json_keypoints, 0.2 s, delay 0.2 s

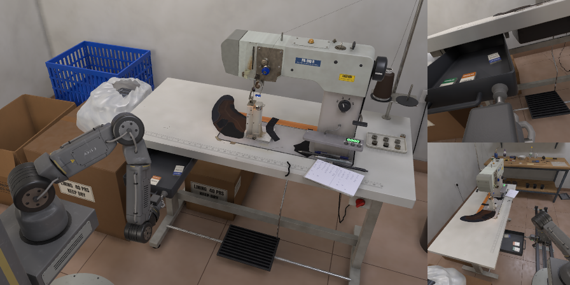R 374 -271 21, 100 0 0, 0 -100 0, 40. Base. Camera -547 -823 1007, 76 29 -58, 35 -94 -1
{"arm": {"points": [254.1, -270.6, 20.9, 374.1, -240.6, 20.6, 374.1, -300.6, 20.5]}, "base": [0.0, 0.0, 0.000]}

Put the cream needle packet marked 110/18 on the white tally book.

{"arm": {"points": [241.4, -268.9, 44.8, 360.4, -238.9, 29.6, 360.4, -298.9, 29.4]}, "base": [0.0, 0.1, 0.000]}
